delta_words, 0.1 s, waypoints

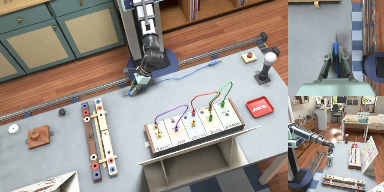R -207 1079 751, -55 81 -19, -31 1 95, 13. Base. Camera 1903, -12 83 55, 99 14 0

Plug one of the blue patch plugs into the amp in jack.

R right 10 up 45 near 9 tipnear 10 cw 7 tipright 7 close 13 B500500500
